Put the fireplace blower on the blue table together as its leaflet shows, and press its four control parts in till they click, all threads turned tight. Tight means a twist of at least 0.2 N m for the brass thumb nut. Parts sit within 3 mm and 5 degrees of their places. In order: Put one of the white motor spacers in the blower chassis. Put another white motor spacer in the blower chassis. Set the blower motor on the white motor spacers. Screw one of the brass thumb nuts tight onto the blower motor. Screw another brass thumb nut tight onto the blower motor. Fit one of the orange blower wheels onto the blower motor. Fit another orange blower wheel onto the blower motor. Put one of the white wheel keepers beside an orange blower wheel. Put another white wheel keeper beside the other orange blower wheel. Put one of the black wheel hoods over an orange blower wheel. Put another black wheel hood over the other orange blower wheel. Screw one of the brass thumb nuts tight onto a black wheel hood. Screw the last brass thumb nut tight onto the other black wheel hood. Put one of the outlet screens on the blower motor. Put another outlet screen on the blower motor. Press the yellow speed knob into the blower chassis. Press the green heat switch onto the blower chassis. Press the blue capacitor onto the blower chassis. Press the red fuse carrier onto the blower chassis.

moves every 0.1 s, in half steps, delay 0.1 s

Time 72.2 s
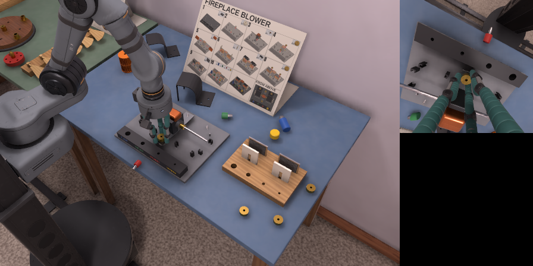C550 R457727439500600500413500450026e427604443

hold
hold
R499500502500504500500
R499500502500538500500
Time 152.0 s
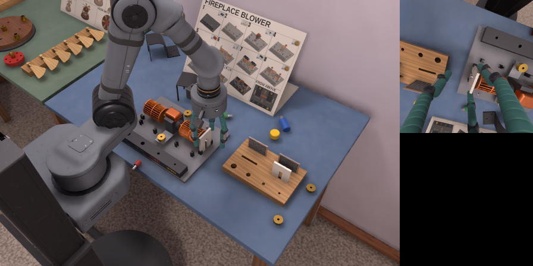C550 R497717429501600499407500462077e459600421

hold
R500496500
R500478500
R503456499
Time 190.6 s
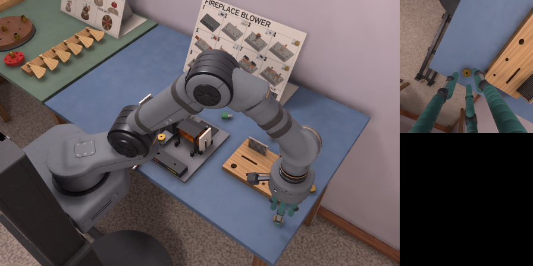C550 R545724367500600500441500581041e500615379

R499538502
R499532502500500500472
R500520500
R500508500
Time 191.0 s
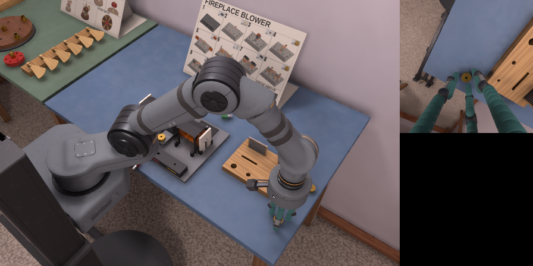C550 R545731367500600500440500580040e503618379

hold
hold
hold
hold
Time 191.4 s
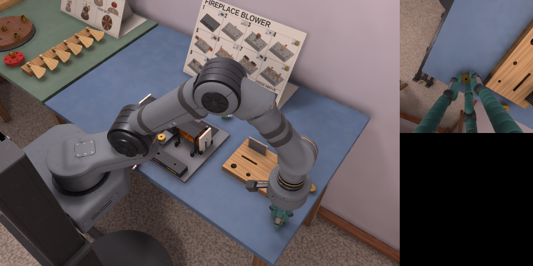C550 R545732367500600500440500580025e503619378

hold
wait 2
R499472502
R498442506500496500500
R485420526502484501500
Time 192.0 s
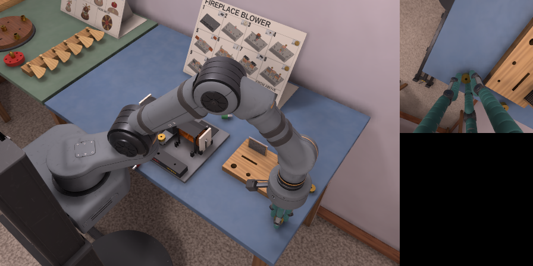C550 R545730368500600500440500580025e502618379

R472410551502468501500
R457420575499448502500
R446442592499432502500
R443462599499418502500
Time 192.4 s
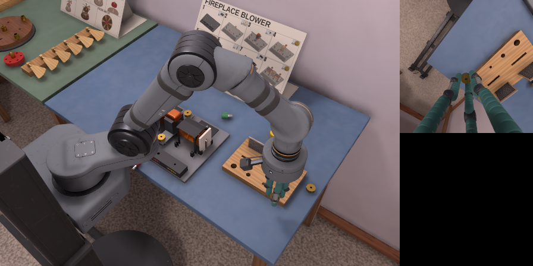C550 R539712378501600500423501564025e490607386

R442474601501408503500
R443482598501404503500
R445488594501402503500
R448492593501402503500
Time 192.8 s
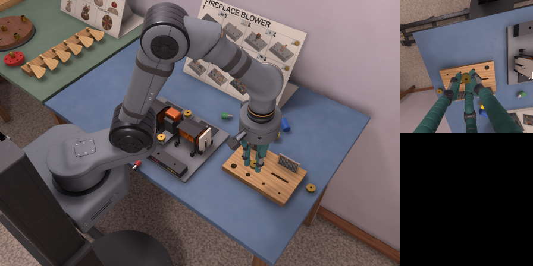C550 R526705399501600500400501502025e477600397

R448494591501402503500
R448494591501402503500
R446494592502404501500
R443500599502406501500
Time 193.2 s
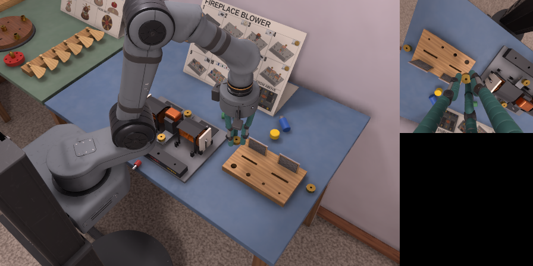C550 R516704417500600500420500440025e469598405

R441506603502408501500
R439522602500418500500
R443540598502432501500e492508564
R456564579502450501500e510516569
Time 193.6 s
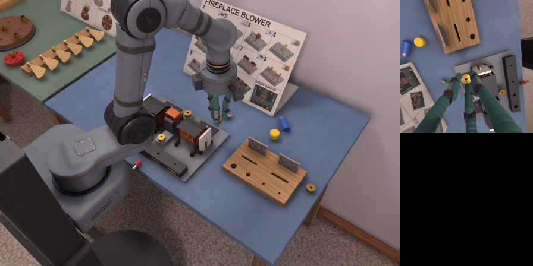C550 R502706441501600499485499401025e464598414

R469582552502470501500
R485574526503486499500
R495554507
R499526497
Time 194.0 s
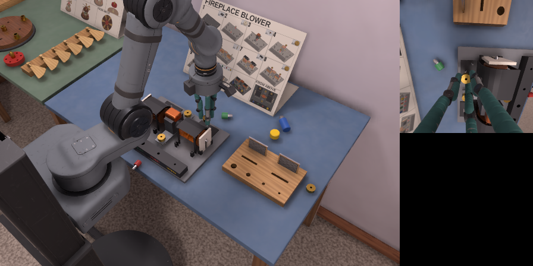C550 R495721454500600499513499401025e468602428

R501508498
hold
hold
hold
hold
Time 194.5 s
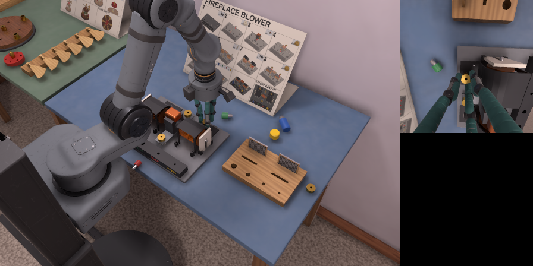C550 R495725454501600500512500401025e470603430

hold
R503500499
R503500497499500502500
R503502497
R503506499
R500510500
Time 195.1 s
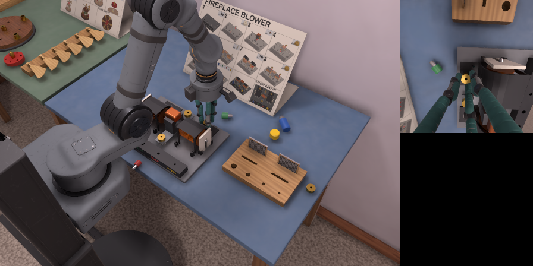C550 R495725453500600500512500401025e471604430

R499512502
R499512502
R500508500
hold
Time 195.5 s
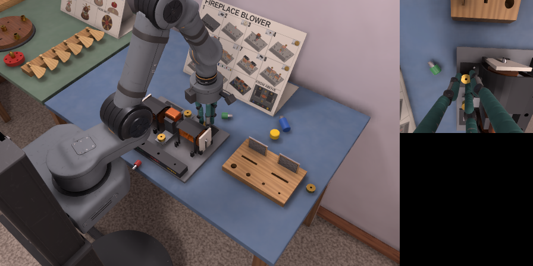C550 R495727453500600500512500401025e472605431

hold
R503502499500544500500
R503502499498588499500
R503502499498604499500
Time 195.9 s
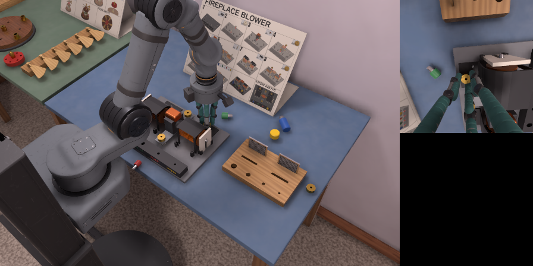C550 R495727453500600500489500401025e472605432

R503502499500606500500
R503502499498606499500
R503502499498604499500
R503502499498606499500
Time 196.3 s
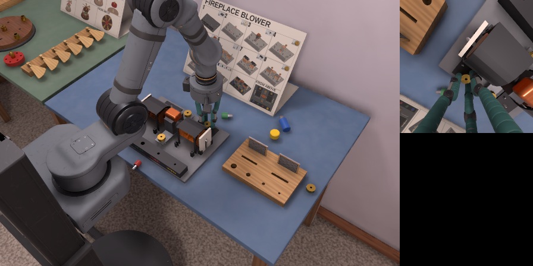C550 R495727454500600500422500438025e471605433

R503502499498606499500
R503502499498606499500
R503502497498606499500
R503502497498606499500
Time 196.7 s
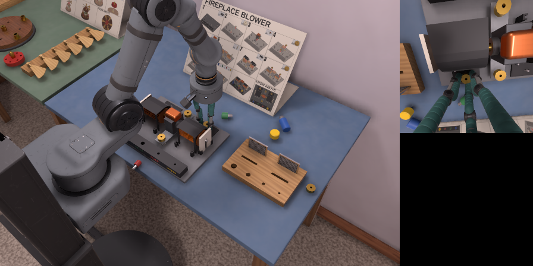C550 R495727454500600500401500513025e469605435

R503502497498604499500
R503504497498604499500
R503504497498606499500
R503504497498606499500
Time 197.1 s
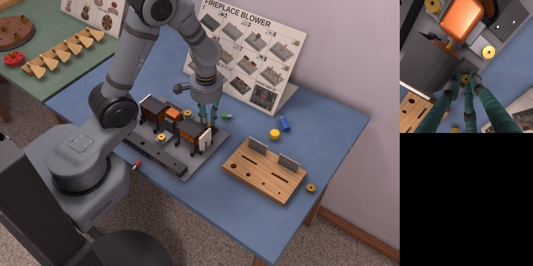C550 R495728454500600501440499580025e468606436

R503504497498606499500
R502504496498606499500
R502504496497604501500
R502504496497604501500
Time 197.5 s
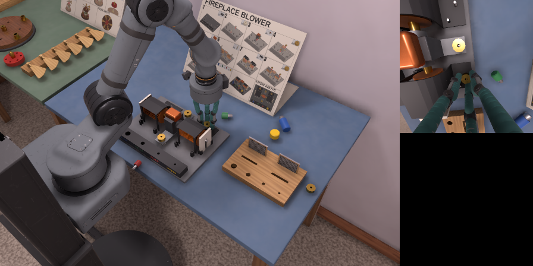C550 R495728454500600501516499599025e466606437

R502504496498606499500
R502504496498606499500
R502504496498606499500
R502504496498606499500
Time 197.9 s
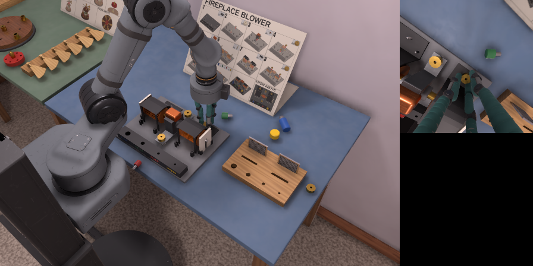C550 R495728454500600501582500558025e464608438

R502504496497604501500
R501504498497604501500
R501504498498606499500
R501504498498606499500
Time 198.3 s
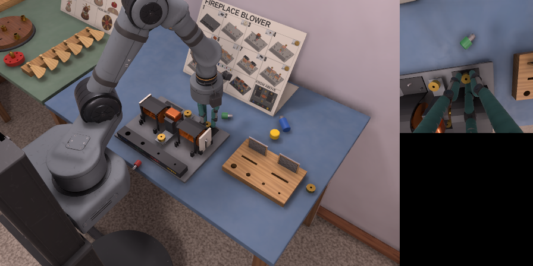C550 R495728454500600500598500482025e463609438

R501504498497604501500
R501504498498604499500
R501504498498598499500
R501504498497562501500
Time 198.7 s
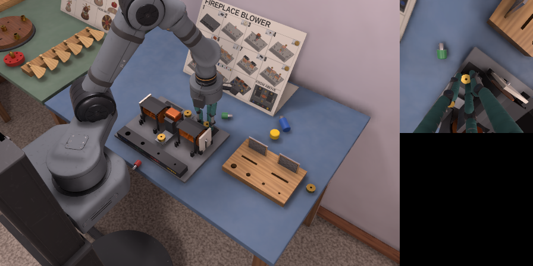C550 R495728454500600501557500418025e461610438

hold
hold
hold
R500500500500500500500
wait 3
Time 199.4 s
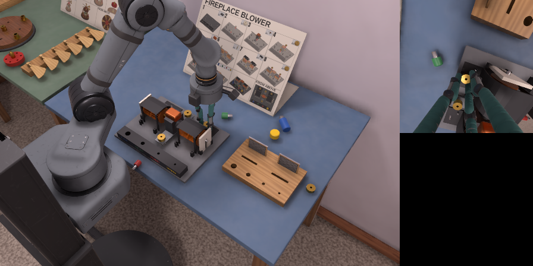C550 R495728454500600500541500409025e460610438

R500500500500500500510
R500500500500500500506
hold
hold
R500498500
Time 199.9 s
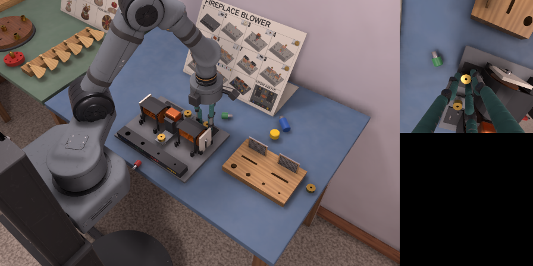C550 R495728454500600500541500409031e460610438

R503494499
R503492499500482500500
R500490500500438500500
R498490499500400500500
